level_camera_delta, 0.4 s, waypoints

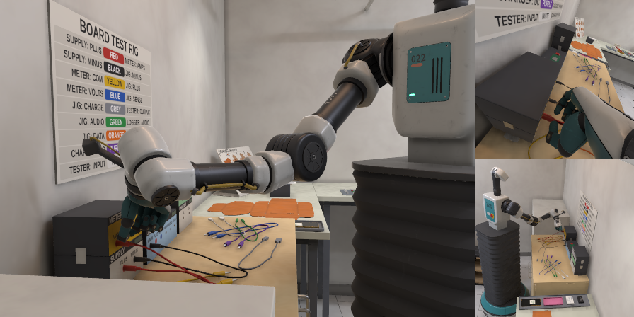R -215 220 762, -35 94 6, 17 0 99, 5, tips 17 33 106, 18 62 108, 6 43 70, -10 40 61, -22 41 55. Base. Camera 1198, 0 8 100, 100 1 0

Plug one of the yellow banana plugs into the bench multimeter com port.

R532486499501486503501t500500500i500500500m500501503r500500503l500499504 B500500500
